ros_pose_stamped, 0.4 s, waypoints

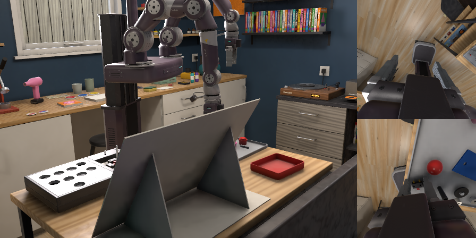R 382 -195 845, 1 0 -100, 0 -100 0, 36. L 380 191 1087, 0 0 -100, 0 -100 0, 94. Base. Camera 737 -1547 1263, -34 91 -25, 94 34 -3
right_pose: {position: {x: 0.3818, y: -0.1946, z: 0.8448}, orientation: {x: -1.000, y: -0.001, z: -0.003, w: 0.000}}
right_gripper: {position: 0.0359}
left_pose: {position: {x: 0.3796, y: 0.1907, z: 1.0866}, orientation: {x: -1.000, y: 0.000, z: 0.001, w: 0.000}}
left_gripper: {position: 0.0940}
base: {forward: 0.0000, left: 0.0000, turn_left: 0.000}

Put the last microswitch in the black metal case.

right_pose: {position: {x: 0.3819, y: -0.1946, z: 0.8451}, orientation: {x: -1.000, y: -0.001, z: -0.003, w: 0.000}}
right_gripper: {position: 0.0000}
left_pose: {position: {x: 0.3795, y: 0.1907, z: 1.0869}, orientation: {x: -1.000, y: 0.000, z: 0.001, w: 0.001}}
base: {forward: -0.0001, left: 0.0000, turn_left: 0.000}
